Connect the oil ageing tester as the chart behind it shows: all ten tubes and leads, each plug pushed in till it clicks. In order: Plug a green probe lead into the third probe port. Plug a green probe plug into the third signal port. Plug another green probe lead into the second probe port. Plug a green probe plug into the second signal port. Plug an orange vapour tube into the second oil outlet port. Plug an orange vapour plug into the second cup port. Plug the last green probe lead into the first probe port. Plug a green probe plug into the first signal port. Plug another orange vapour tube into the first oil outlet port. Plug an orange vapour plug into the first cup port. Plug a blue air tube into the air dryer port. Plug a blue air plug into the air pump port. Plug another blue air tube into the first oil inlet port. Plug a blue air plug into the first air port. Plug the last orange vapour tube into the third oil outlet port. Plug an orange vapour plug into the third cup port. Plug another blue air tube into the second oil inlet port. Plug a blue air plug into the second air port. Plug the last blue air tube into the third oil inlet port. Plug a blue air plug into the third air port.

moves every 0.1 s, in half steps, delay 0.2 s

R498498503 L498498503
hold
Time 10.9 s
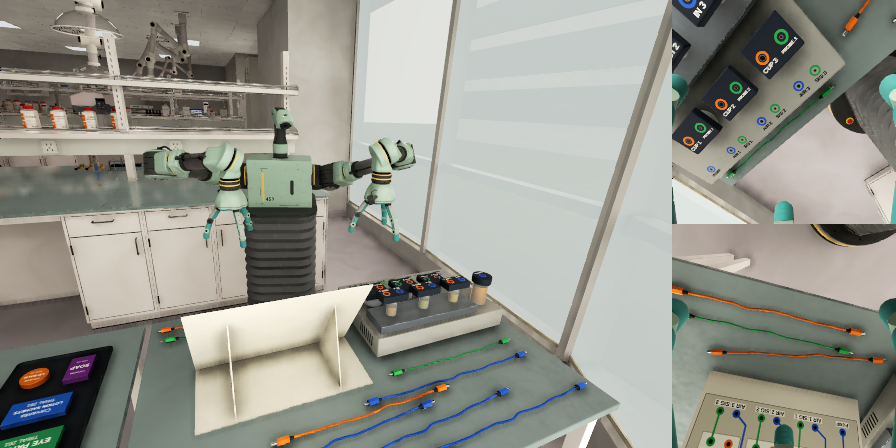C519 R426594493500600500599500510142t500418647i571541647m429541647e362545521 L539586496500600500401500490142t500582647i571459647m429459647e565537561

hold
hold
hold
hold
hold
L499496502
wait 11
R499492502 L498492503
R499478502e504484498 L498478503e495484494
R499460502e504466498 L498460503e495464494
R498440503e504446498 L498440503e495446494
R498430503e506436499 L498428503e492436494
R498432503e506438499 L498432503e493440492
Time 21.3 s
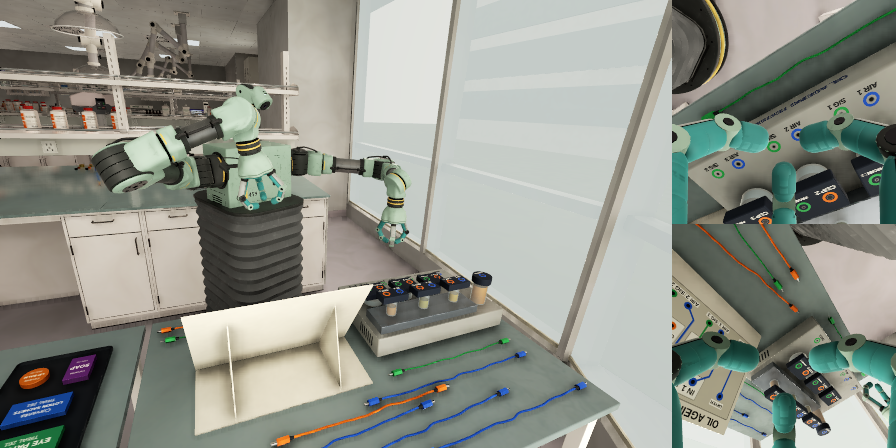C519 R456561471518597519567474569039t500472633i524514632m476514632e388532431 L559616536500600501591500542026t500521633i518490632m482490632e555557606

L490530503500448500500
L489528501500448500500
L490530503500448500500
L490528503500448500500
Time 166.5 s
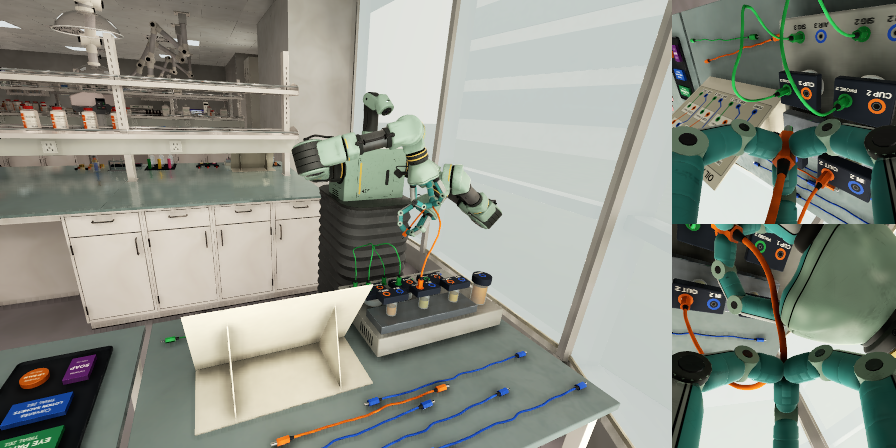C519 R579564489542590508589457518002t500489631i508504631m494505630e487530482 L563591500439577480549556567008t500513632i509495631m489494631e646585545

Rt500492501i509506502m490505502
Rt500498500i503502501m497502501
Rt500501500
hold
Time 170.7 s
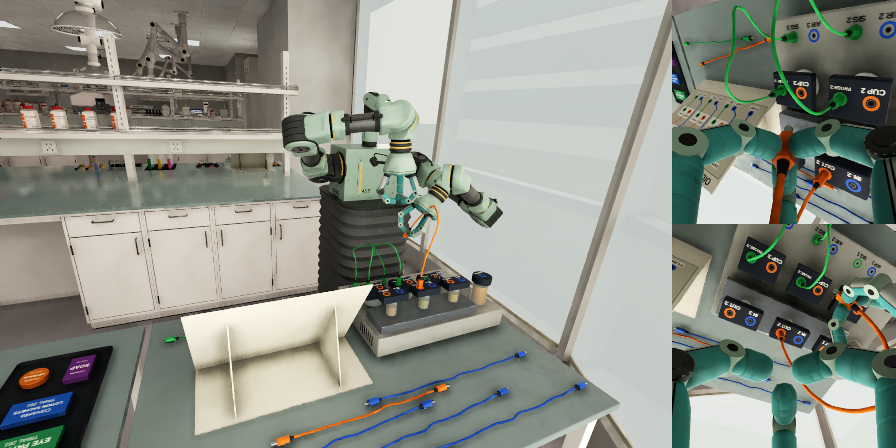C519 R546561480508600503594492532016t500482630i513507629m487507629e470515490 L564592500443580482555553564008t500513632i509495631m489494631e646581544

R380568486497458500500 L521532499496532462500
R380578489496456502500 L521532499495532461500
R382580490496456502500 L521532499495532461500
R382582490496456502500 L520534500495532461500
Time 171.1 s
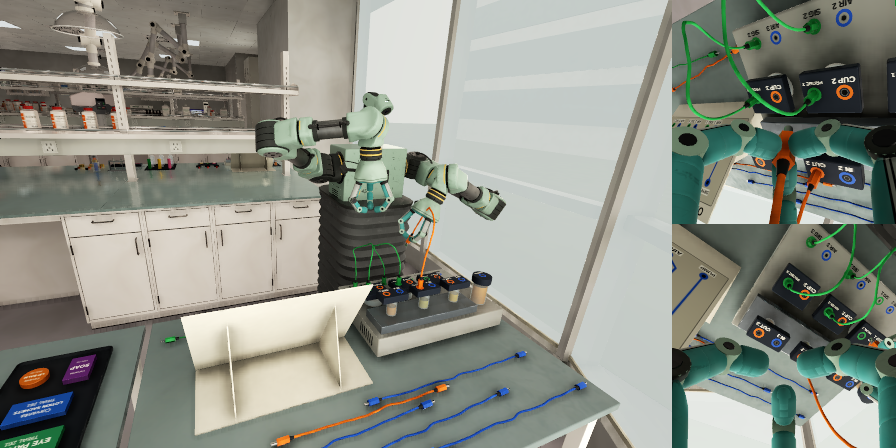C519 R523571475507600503584492553025t500479633i518510632m482510632e452522493 L568599500460591489577540550008t500513632i509495632m489494631e646572540

R382580490498456503500 L521536499496530462500
R382580490496456502500 L523542500497528465500
R382580490496456502500 L523558500498522470500
R383582491496454502500 L520574497497516480500
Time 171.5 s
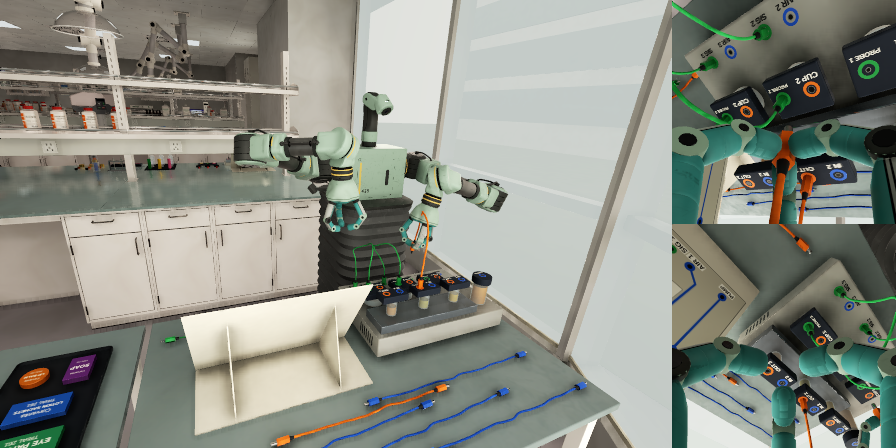C519 R506582473506600503571494570026t500479633i518510632m482510632e436531500 L571604499477597492590525537008t500512632i509495632m489494631e643564537

R383582491496454502500 L504582495499510489500
R383580491495454504500 L489578491499504494500
R382580490496456502500 L479560491
R380580491498456503500 L478540493t500485487m520509485
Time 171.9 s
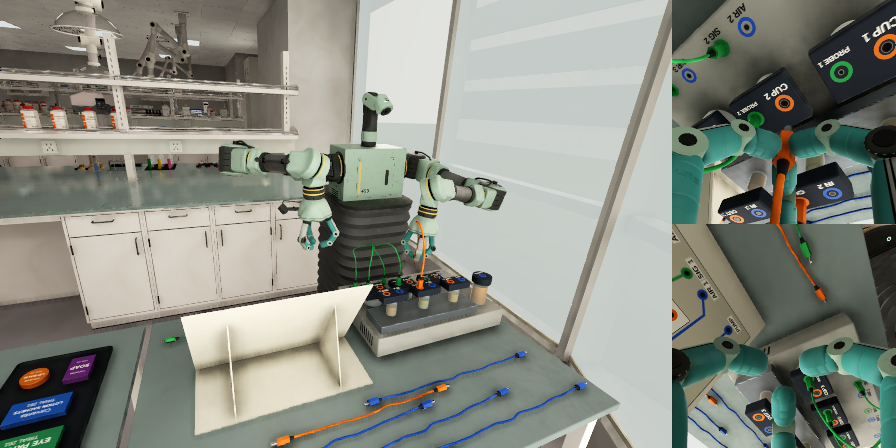C519 R487596471505600502551496586026t500479633i518510632m482510632e423540509 L573616498487599493595515528008t500512632i509495632m489494631e641568536

R380580491498456503500 L484520495
R382580490498454503500 L491506498
R382580490498454503500
R382580490498454503500
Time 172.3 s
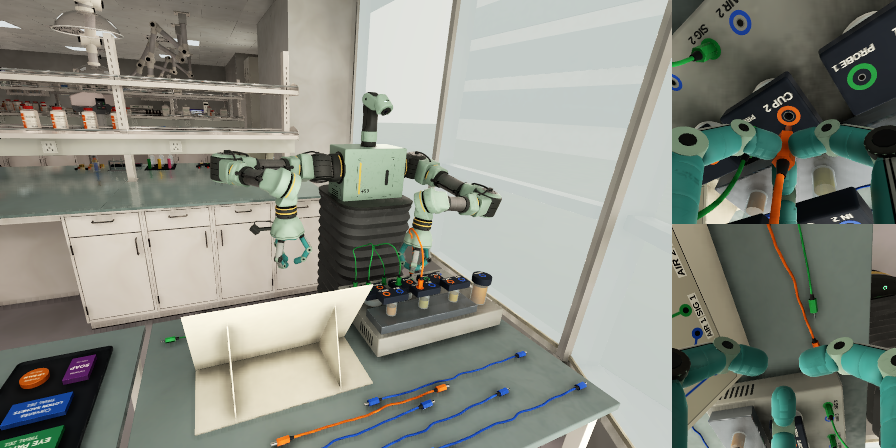C519 R466611469503600502526498597026t500479633i518510632m482510632e415547519 L570623497488599493595514528008t500512632i509495632m489494631e638571535

R382580490498456503500
R382580490498456503500
R382580490496456502500
R380580491496456502500
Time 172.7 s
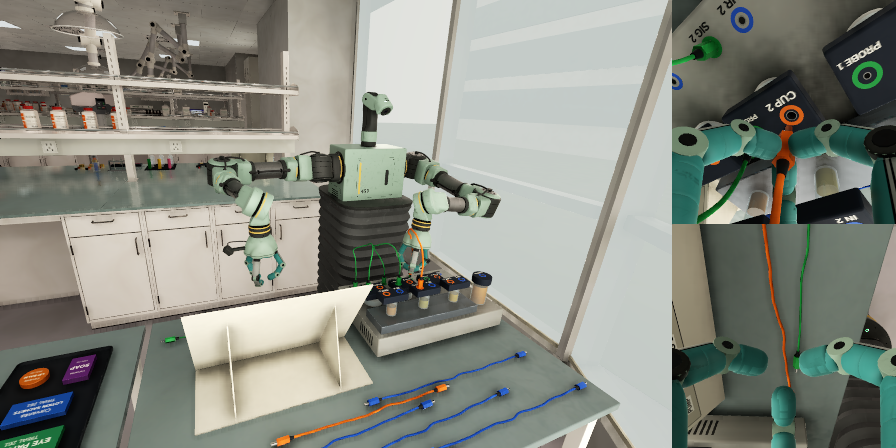C519 R449623467502600502504498600026t500479633i518510632m482510632e410552526 L570623497488599493595514528008t500512632i509495632m489494631e638571535

R383576491496456502500
R390572491498458503500
R412558493498466503500
R436540494498474503500
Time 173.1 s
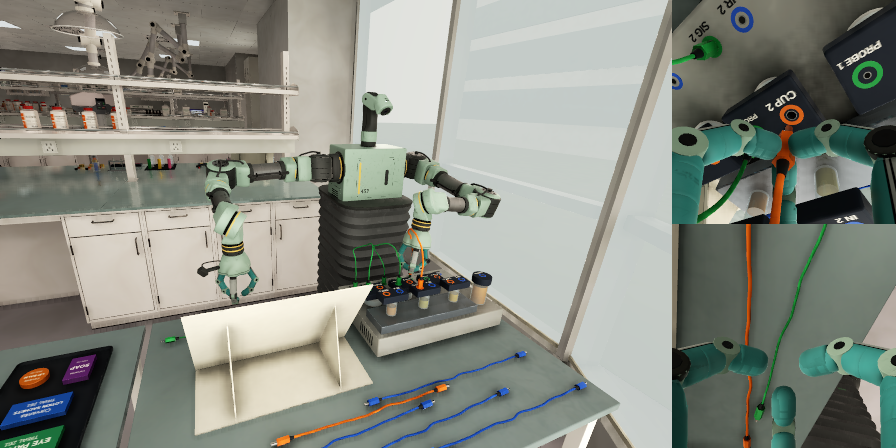C519 R430636465501600501480500598026t500479633i518510632m482510632e409554528 L570623497488599493595514528008t500512632i509495632m489494631e638571535

R464520498
hold
hold
hold
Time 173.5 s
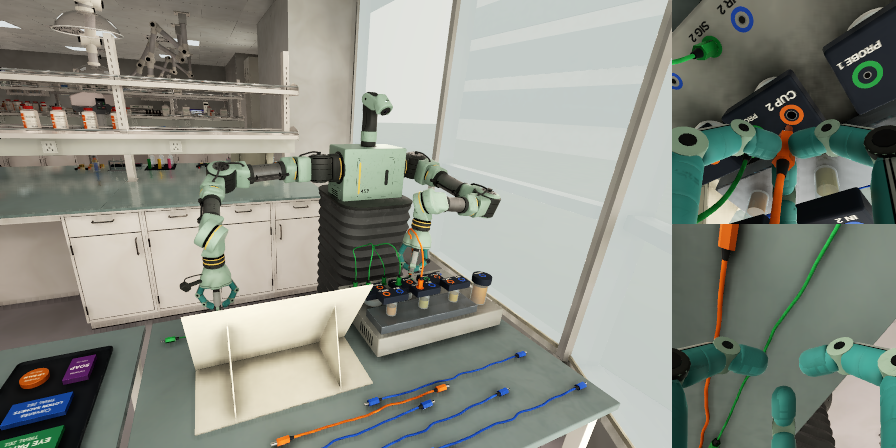C519 R419644463500600500466500594026t500479633i518510632m482510632e409555527 L570623496488599493595514528008t500512632i509495632m489494631e638571535

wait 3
R503496502 L503498502
hold
hold
Lt500485486i480508484
R503496502
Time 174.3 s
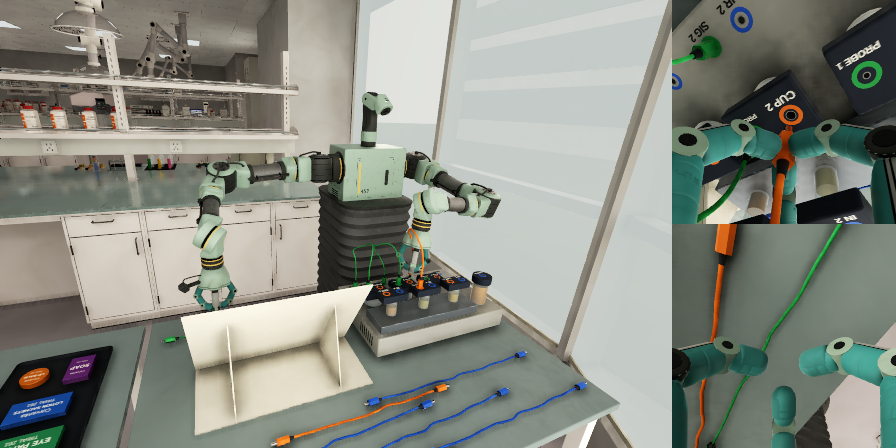C519 R419644463500600500466500594026t500479633i518510632m482510632e409555527 L570623496488599493595514528008t500512632i509495632m489494631e638571535

hold
hold
R502506501500502500500 L502502504503500500500
R502520501 L504508505504500498500
R500544500500506500500 L504514505
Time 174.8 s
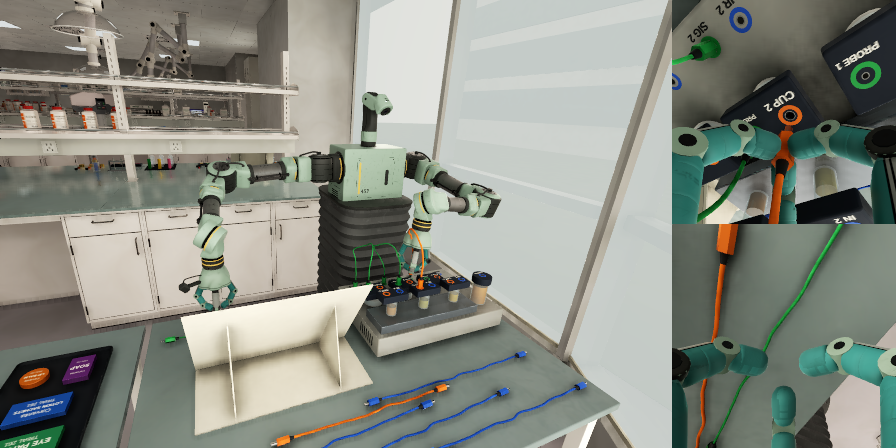C519 R419644463500600500466500594026t500479633i518510632m482510632e409555527 L570623497488599493595514528008t500512631i509494632m489493632e638571535

R501564498500508500500 L504516505
R501574498500508500500 L502514504t500486487i480509483m521509484
R503572500 L502512504
R502558501 L500512503
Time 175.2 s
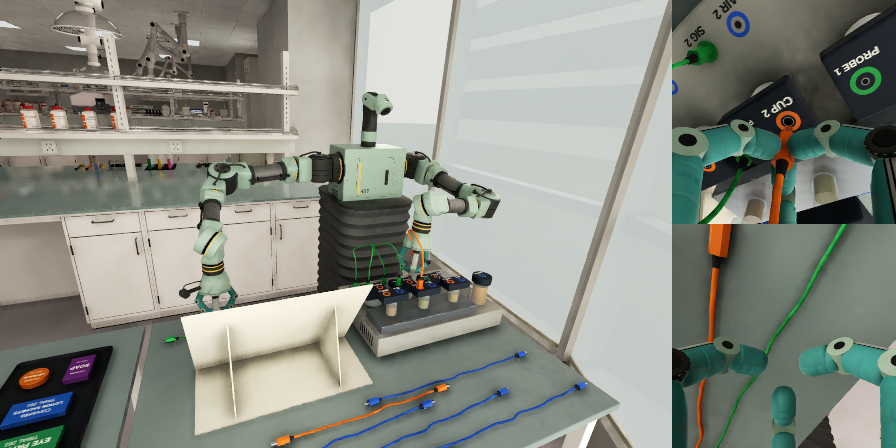C519 R419651463500600500469500595026t500479633i518510632m482510632e412557523 L570625497489599495595513528008t500512631i509494632m489493632e638573535

R500544503 L500512503
R500526503 L500512503
R500514503 L500510503
hold
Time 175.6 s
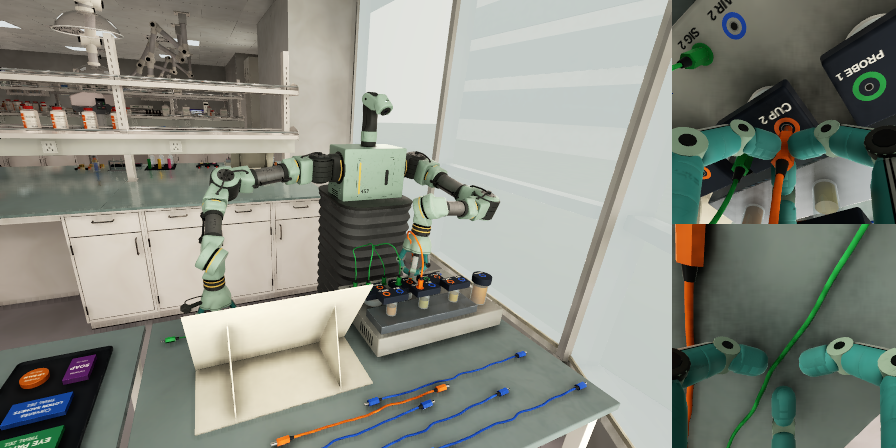C519 R419662463500600500470500596026t500479633i518510632m482510632e415559519 L570628497489599495595512528008t500512631i509494632m489493632e638574536

R503500502
hold
L502506504503500500500
hold
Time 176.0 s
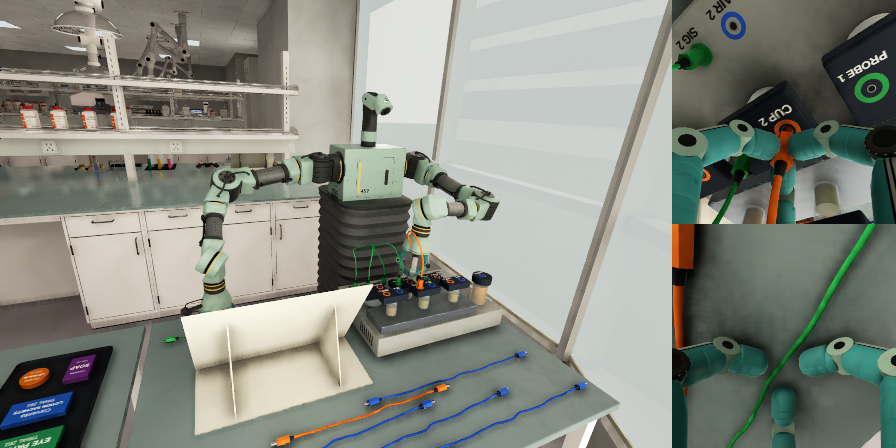C519 R419663463500600500471500596026t500479632i518510632m482510632e415560518 L570628497489599494595513528008t500512630i509493632m489493631e638574536

hold
Lt500487489
Rt500505501i496498501m504498501 L502510504500500500500
R502500504 L502516504
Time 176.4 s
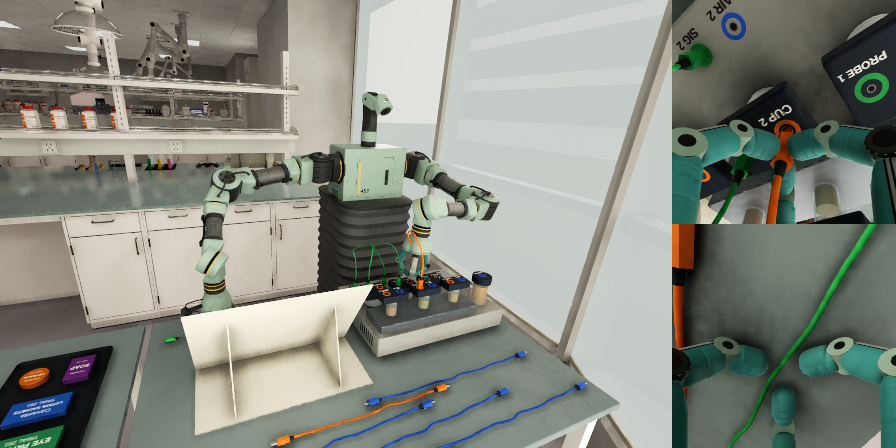C519 R419663463500600500471500596025t500479632i518510632m482510632e415560518 L570628497489599495595512528008t500512630i509493632m489493631e638574535

Rt500505500i496498500 L502524504
Rt500504500i496498500m504497500 L502530504
Rt500504500i496498500m504498500 L502532504t500488491i481513482m520513482
Ri496498500m504498500
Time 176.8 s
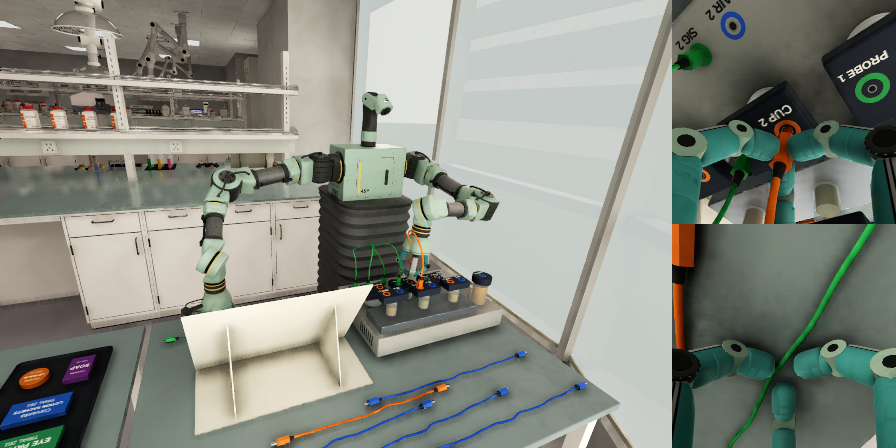C519 R420662463500600500471500596015t500485632i514508632m486508632e415560518 L570628497488599494595513528009t500511629i509492631m489492631e638575536

R502500501t500504500i496498500m504498500 L502516504
Rt500504501i496498501m504498501 L502502504
Rt500504501i496498501m504498501 L502496504
Rt500504501i496498501m504498501
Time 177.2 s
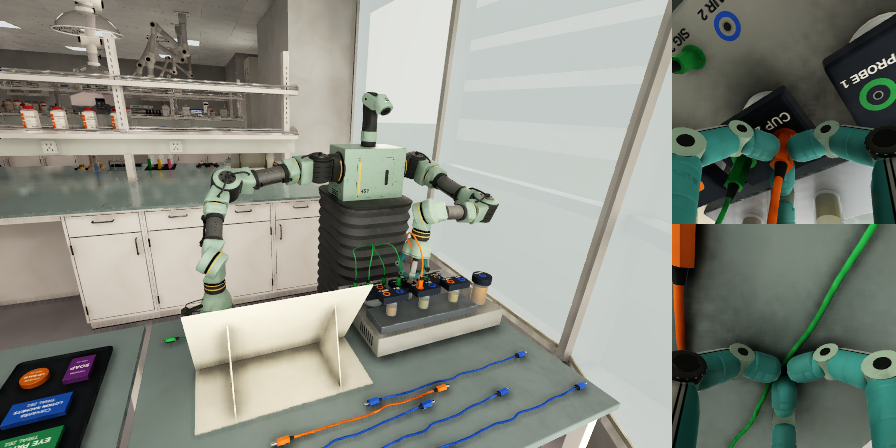C519 R420663462500600500471500596004t500490632i509505632m492505632e415560518 L570631497489599495595513528008t500511629i509493631m489492631e637576536

Rt500505500i496497500m504497500
Rt500506499i499499499m505497499
Rt500504497i494496496m506496496
Rt500511491i485491487m514491487
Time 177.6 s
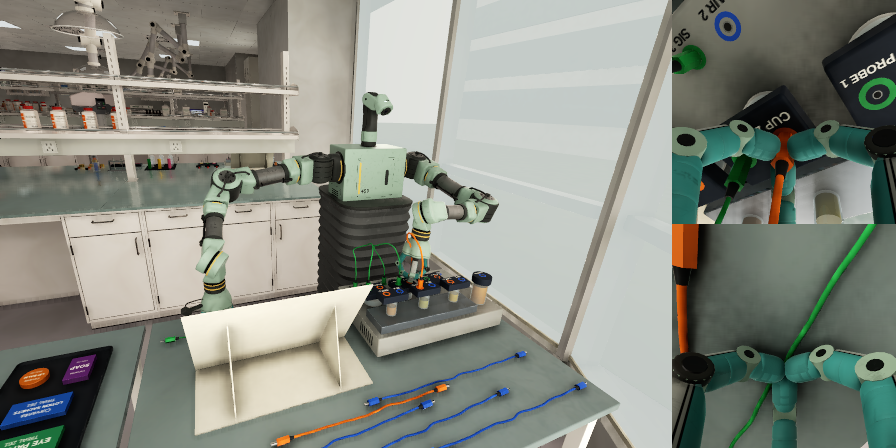C519 R420662462500600500471500596001t500493634i508505634m493505634e415560519 L570631497489599495595512528008t500512630i509494631m489493631e637576536

Rt500516486i479487479m521487479
Rt500518485i477487477m523486477
Rm522486477
Ri478487478
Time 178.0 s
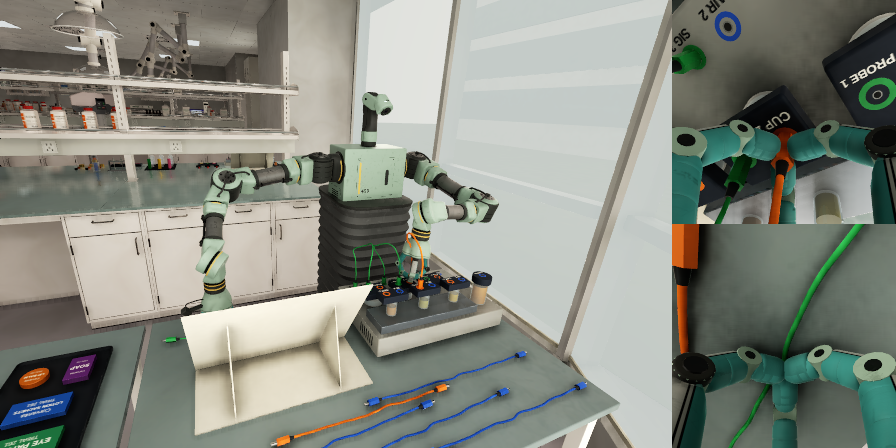C519 R420662462500600500470500596000t500493633i507504633m494505633e415560518 L570631497489599495595512528008t500512630i509494631m489493631e637576536

hold
Lt500490493i485509487m516509487
R501494506 Lt500497498i494503497m506503497
R501484506 Lt500501500i501500500m499500500
R499462504 Lt500502500i502499500m498499500
R500436503 L502496504t500504500i503498500m498498500
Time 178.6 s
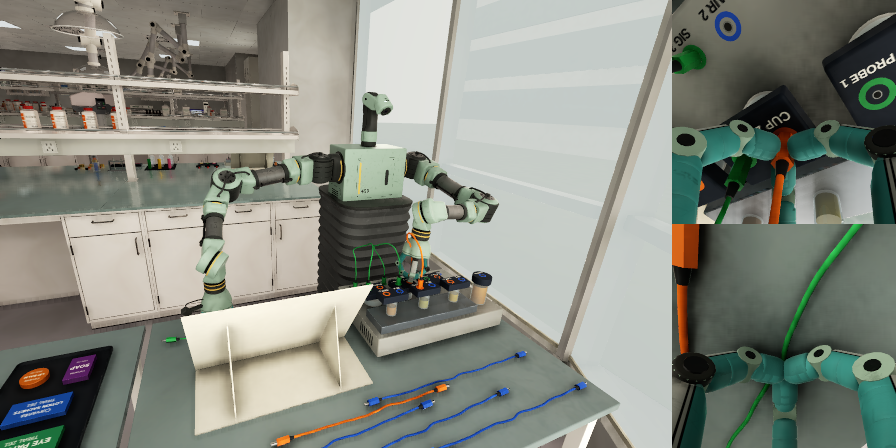C519 R419662463500600500470500596000t500493633i507504633m494504633e415560519 L570631497489599495595512528010t500512630i510493632m488493632e637576536

R500410503500502500500 L502492504t500504500i503498500m497498500
R503392502500504500500 L502484504
R502382504500512500500 L506472505500498500500m498499500
R500382503500520500500 L511460506500494500500
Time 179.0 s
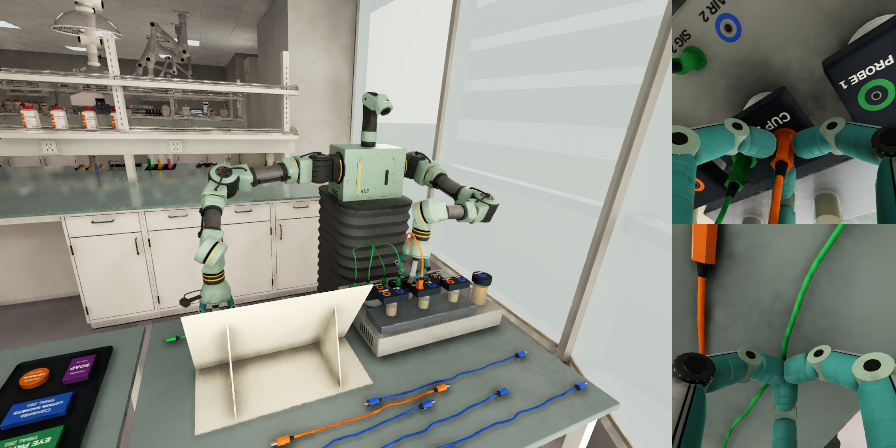C519 R419648463500600500472500596000t500493634i507504633m494504633e411556524 L570630497489599495595512528018t500517630i513492632m485490632e638576536

R500390503500532500500 L527452511500484500500
R502398501500542500500 L542448515500474500500i502499500
R503404502500548500500 L552446517500464500500t500502501
R502406504500550500500 L551440516500460500500t500502502i502499501
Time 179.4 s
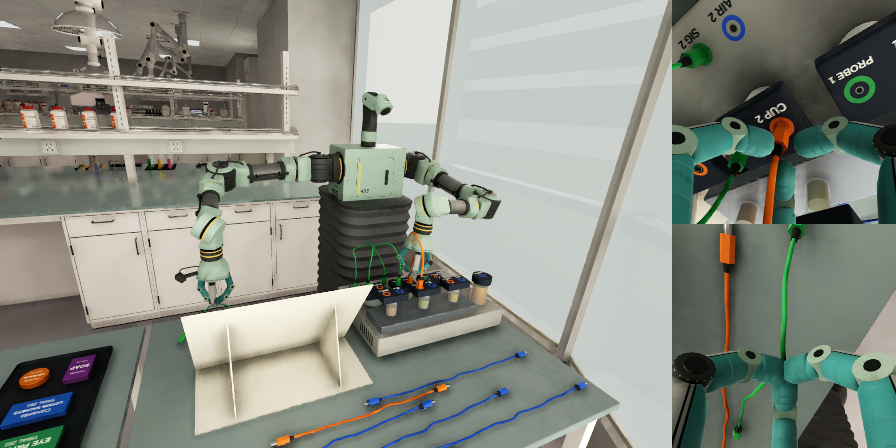C519 R419631462500600500489500599000t500493634i507504633m494504633e408554530 L575623498489599494592512537019t500517630i514491632m484490632e641572537

R502406504500550500500 L536430512500460500500t500502502i502500501m499500501
R500406503500548500500 L521418509500466500500
R500408503500548500500 L508400506500476500500
R502408501500546500500 L503386502500484500500
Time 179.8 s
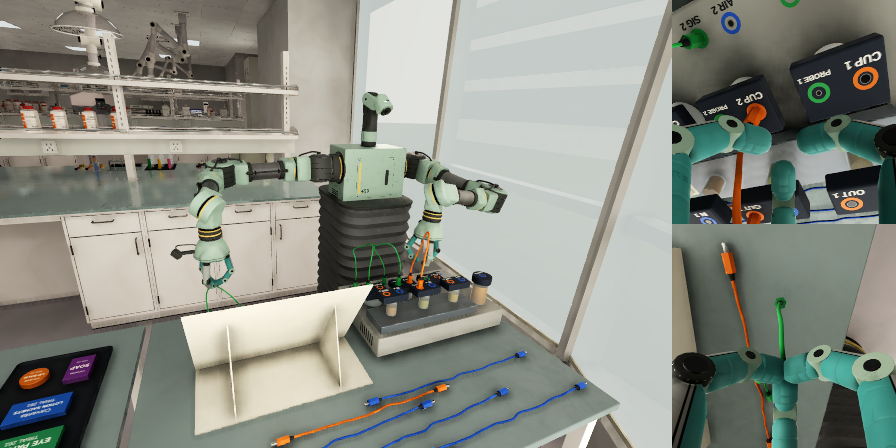C519 R420618463500600499513501599000t500493633i507504633m494504633e406553533 L580614500490599492583512554022t500519632i516491632m483490633e646567539

R502412501502540501500 L502378504
R503420502502530501500 L502380504
R503436502502518501500 L502400504
R502454504 L500426503
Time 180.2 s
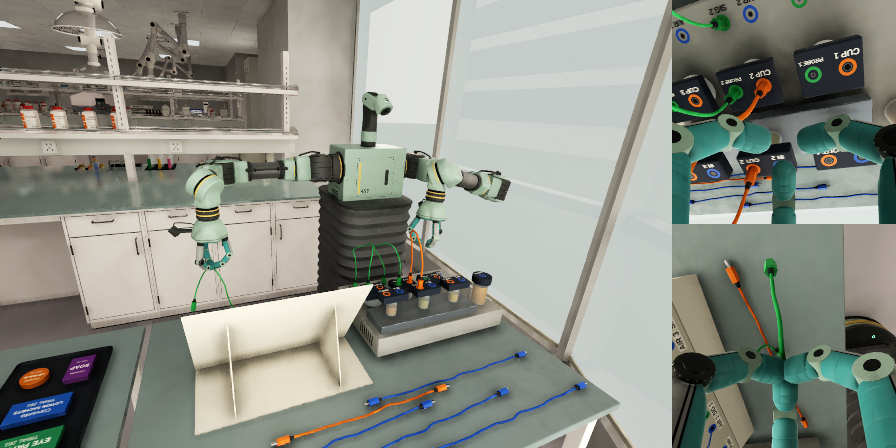C519 R419604462500600500536500593000t500493633i507503633m494504633e406552532 L581595500491599491579512560022t500519632i517491632m483490633e646554538

L500458503
L500478503
R500494503500500500500
hold
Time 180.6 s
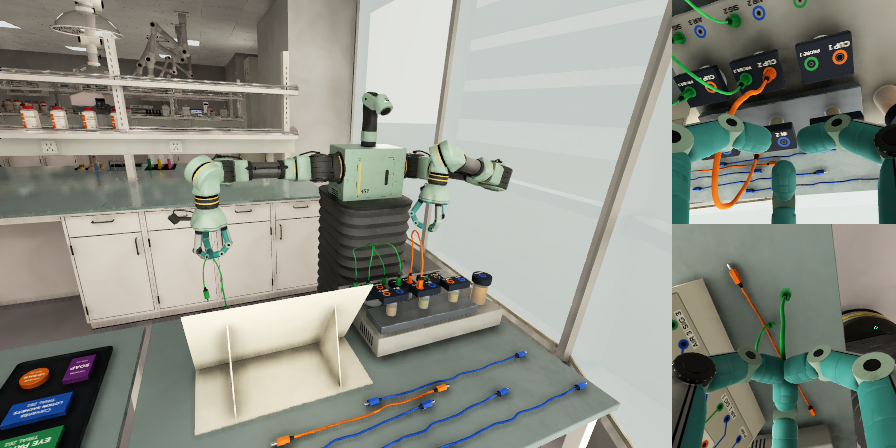C519 R419599463500600500539500592000t500493633i507503633m495504633e407551532 L580586500491599491579512560022t500519632i517491632m483490633e645548537

hold
hold
hold
hold
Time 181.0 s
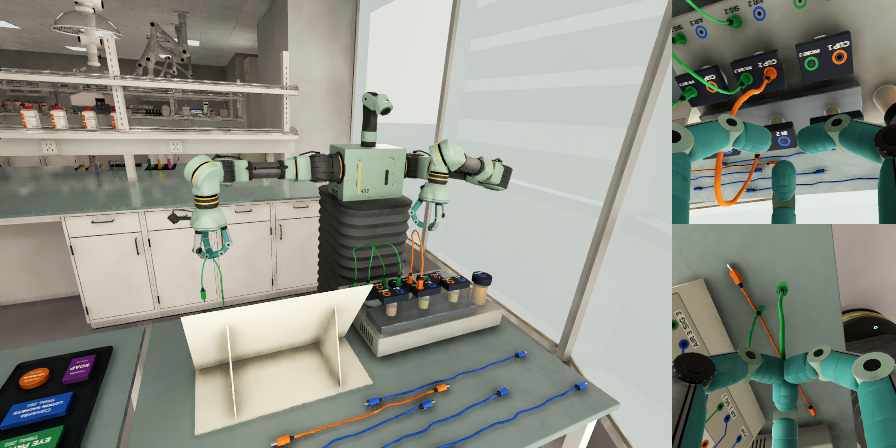C519 R419599463500600500539500592000t500493633i507503633m495504633e407551532 L580586500491599491579512559022t500519632i517491632m483490633e645548537

hold
hold
hold
hold
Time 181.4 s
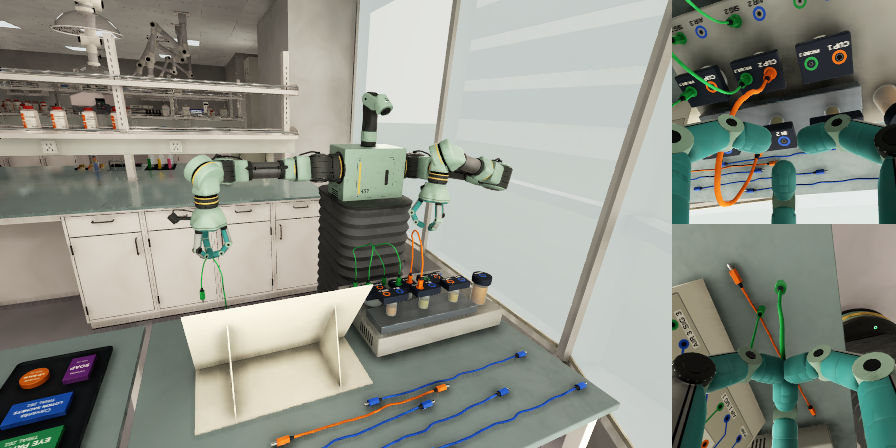C519 R419599463500600500539500592000t500493633i507503633m495504633e407551532 L580586500491599491579512559022t500519632i517491632m483490633e645548537

R505482504 L502484504498504503500t500507500i506496500m494497500
R511470506500502500500 L504470505497506508500t500509501i508495500m493496500
R521456509501504498500 L515450514493512515500t500507500
R532450514502506497500 L528442526491518521500
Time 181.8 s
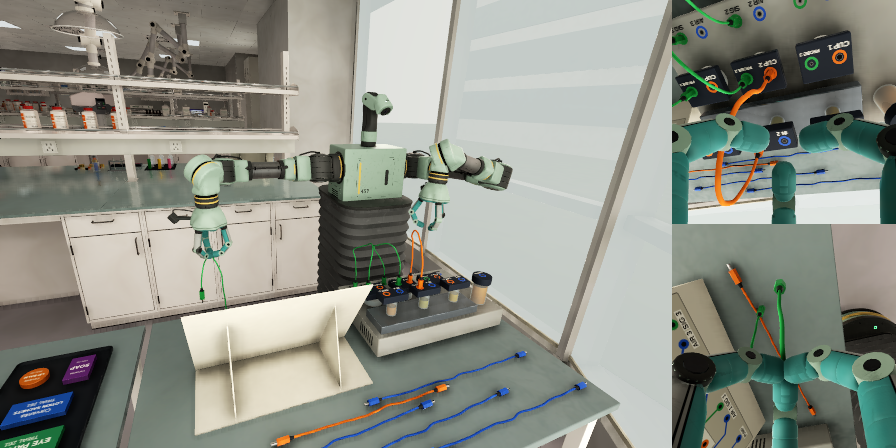C519 R420597463500600500539500592000t500493633i507503633m495504633e407551531 L581583500489599491580514558035t500526633i522487632m478487633e646547538

R545430520502510497500 L548446542486524527500t500501500m498499500
R557410524504512495500 L561458555486526532500
R572390528505514494500 L571470565484528533500
R584382532506516492500 L576476569484528533500
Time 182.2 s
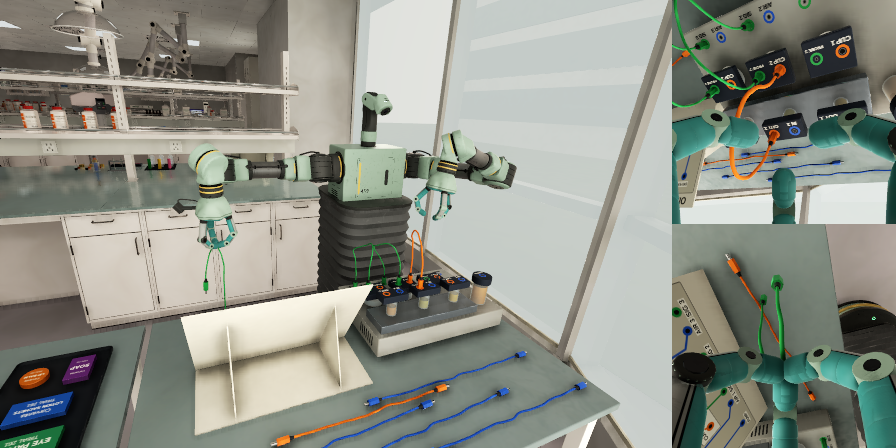C519 R427586465502600501544498590000t500493633i507503633m495504633e408549530 L587576506473595486584530546040t500528633i524486633m476486633e655549546

R598386537506520492500e525456464 L574478567484528533500
R605394540509522492500e524448468 L570480564486526532500
R614404545509524492500e526442470 L555484553488522526500
R617410547510524490500e529440469 L541488539491516518500
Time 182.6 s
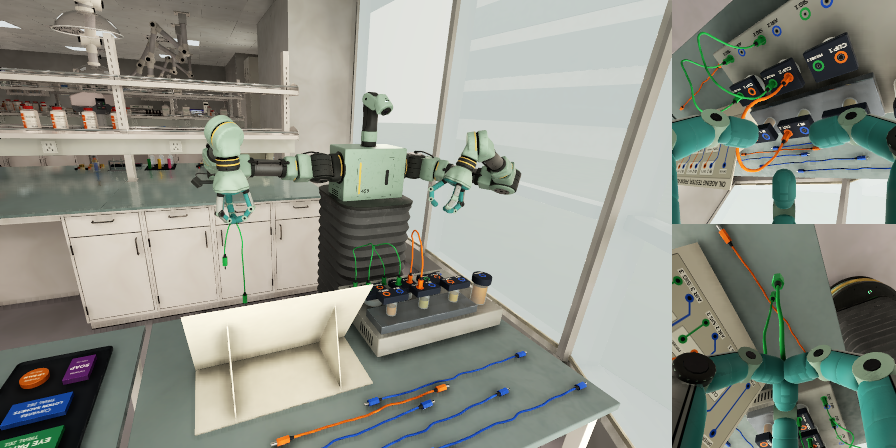C519 R440571470506600504552494585000t500493633i507503633m495504633e411544525 L597572515456588484583547532040t500528633i525486633m476486633e668557563

R619414549510526490500e532442469 L523492523
R619416549510526490500e536442467 L510496513
R620418547510526490500e540442465
R622416548509524489500e544438466
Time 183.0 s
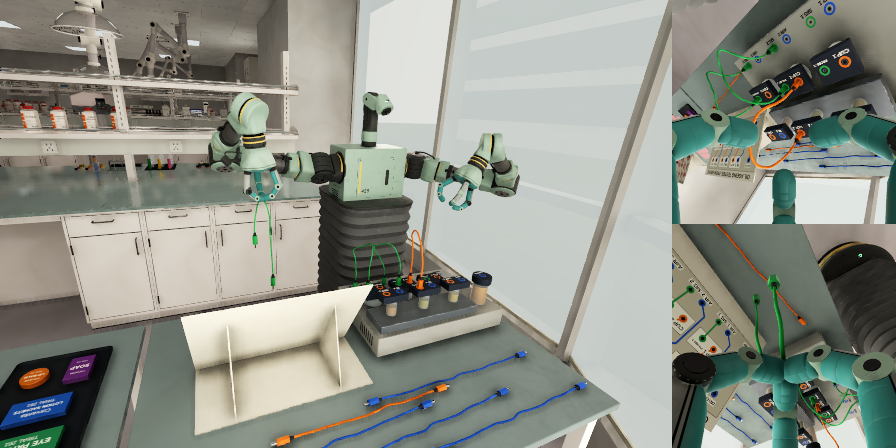C519 R459557477512599508563487577000t500493633i507503633m495504633e415534521 L602571520448584484580554524040t500528633i525486633m476486633e673560571

R622416548509524489500e547440465
R623416550510526487500e552444462
R623416550510526487500
R623418550510526487500
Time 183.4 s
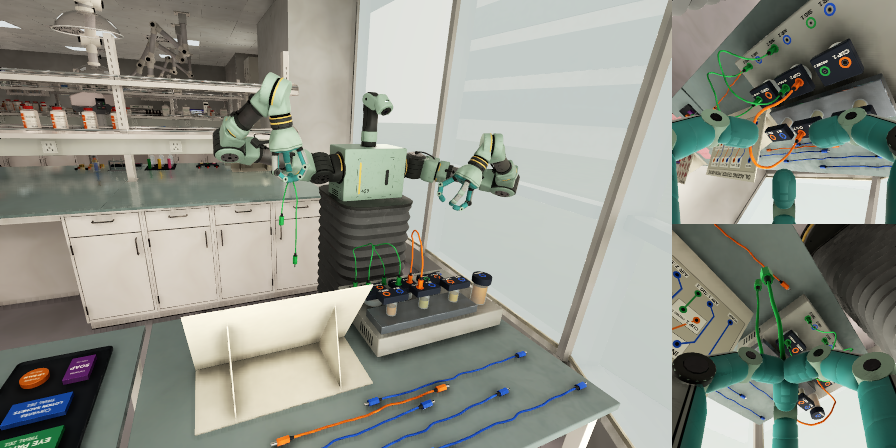C519 R479544485518598510572480567000t500493633i507503633m495504633e422525515 L602571520448584484580554524040t500528633i525486633m476486633e673560572

R622428548509526489500
R622440548510526490500
R621456550510526490500
R621466550510526490500
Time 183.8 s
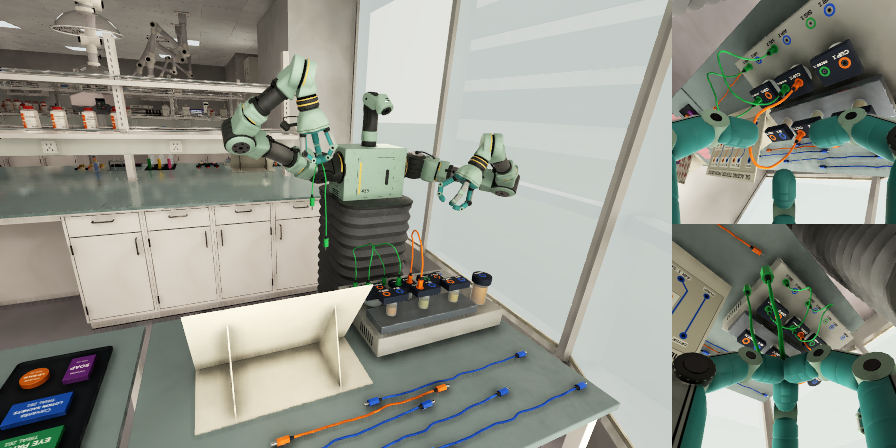C519 R501531493526596512580472553000t500493633i507503633m495504633e433518508 L602571520448584484580554524040t500528633i525486633m476486633e673560572

R621476550510526487500
R622482548509524489500m521486477
R622490548509522489500
R622494548507520490500
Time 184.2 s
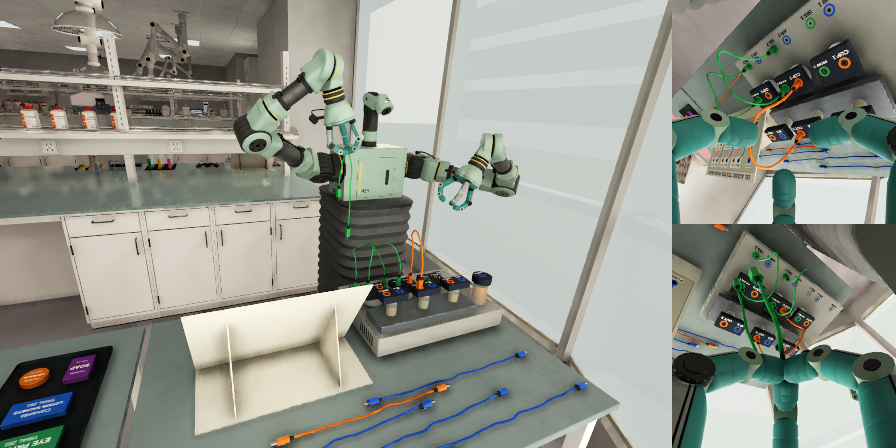C519 R521527500533594512585465540000t500493633i507503633m495504633e446517499 L602571520448584484580554524040t500528633i525486633m476486633e673560572

R621496550507518490500
R621496550506516492500
R621498550505514494500
R621498550504512495500e619494473
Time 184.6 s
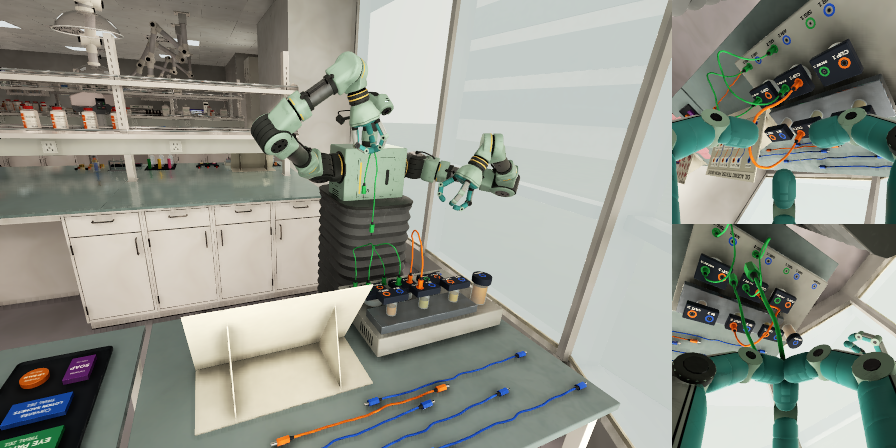C519 R538527507537592512586461532000t500493633i507503633m495504633e462515492 L602571520448584484580554524040t500528633i525486633m476486633e673560572

R622498548
R622498548502504497500
R620498547
R615498548
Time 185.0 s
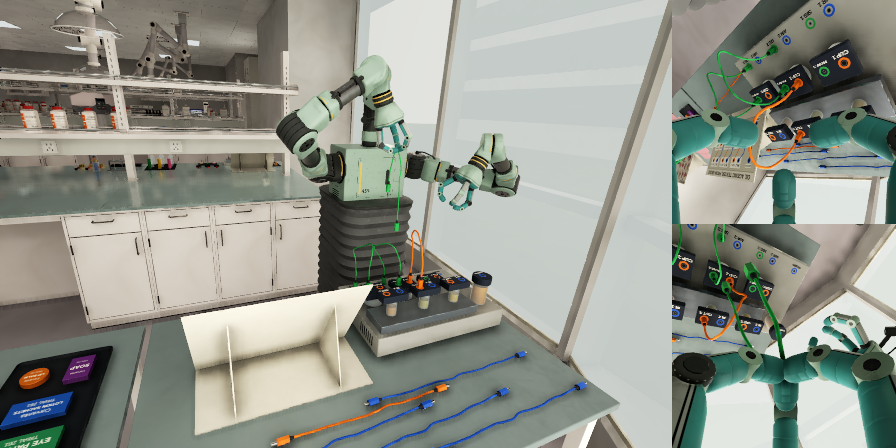C519 R558527514539591512587459526000t500493633i507503633m495504633e481513489 L602571520448584484580554524040t500528633i525486633m476486633e673560572

R605498543
R595498540
R582498535
R568498530
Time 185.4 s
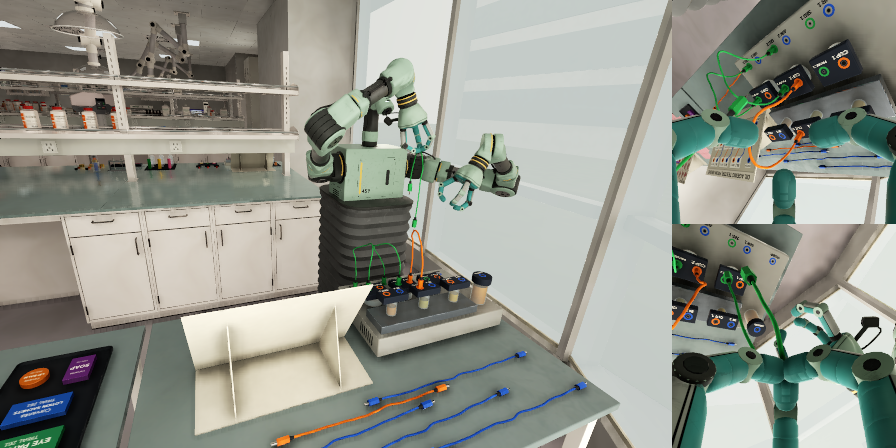C519 R578527522540591512587459526000t500493633i507503633m495504633e499510490 L602571520448584484580554524040t500528633i525486633m476486633e673560572

R556498523
R544498519
R530498513
R517496511
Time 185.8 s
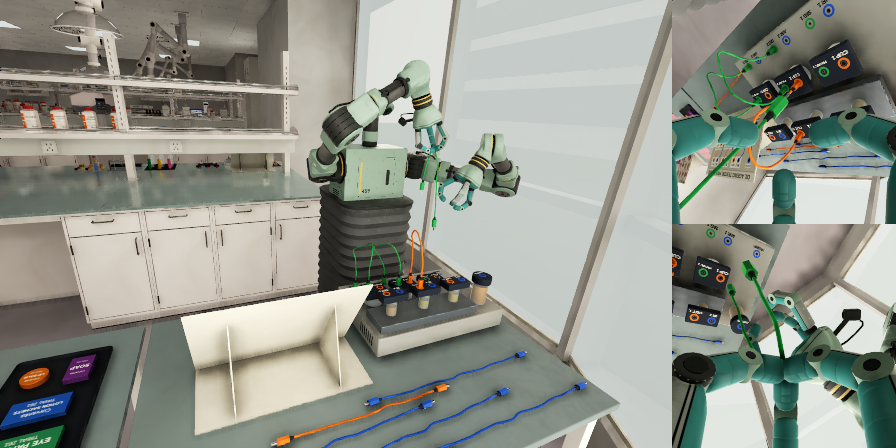C519 R588527525540591512587458526000t500493633i507503633m495504633e509509493 L602571520448584484580554524040t500528633i525486633m476486633e673560572

R508496506
hold
hold
hold
